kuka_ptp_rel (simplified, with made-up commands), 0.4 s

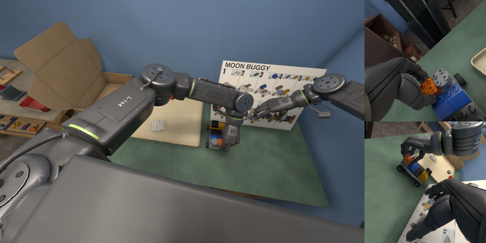R joints 91 61 -106 86 130 -67 -85, 489 -283 129, 0 0 -100, -11 99 0, 80, tips 13 -7 104, 18 85 106, 3 85 106, -11 86 102, -23 83 88. L joints 81 -6 -106 72 123 -80 -105, 353 -114 68, 1 1 -100, 100 7 1, 25, tips 12 -19 104, 19 -56 105, 6 -56 105, -8 -36 47, -19 -35 42. Torso joints 728. Camera 120 14 583, 50 12 -86, 23 -97 0

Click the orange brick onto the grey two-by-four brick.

R: PTP_REL {A1 0.02, A2 0.04, A3 -0.01, A4 0.09, A5 -0.04, A6 0.03, A7 0.05}
R: GRIP(80.0)
L: PTP_REL {A1 0.13, A2 0.09, A3 0.10, A4 0.28, A5 0.02, A6 0.00, A7 0.20}
L: GRIP(29.0)
L: SET_thumb({thumb_x -4.1, thumb_y 39.6, thumb_z 16.9})
L: SET_index({index_x 1.3, index_y -21.4, index_z 6.9})
L: SET_middle({middle_x 1.0, middle_y -21.4, middle_z 8.5})
